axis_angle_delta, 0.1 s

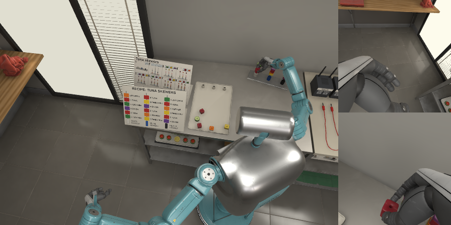R 553 -489 209, 23 40 -89, 86 -51 -1, 12, tips 15 29 124, 15 66 125, 7 45 63. L 218 684 340, 37 -64 -67, -52 -74 42, 36, tips 15 -21 125, 21 -72 126, 4 -72 125. Base. Camera -176 470 1433, 49 -19 -85, -45 -89 -6

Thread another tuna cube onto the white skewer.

right position: 1.9 -4.8 2.1; rotation: -0.04 -0.03 -1.00 10.0; gripper: 0.0; thumb: 0.1 1.1 -0.3; index: 0.2 -1.0 -0.3; middle: 0.0 0.0 0.0
left position: 0.0 0.0 0.0; thumb: 0.0 0.0 0.0; index: 0.0 0.0 0.0; middle: 0.1 0.0 0.0
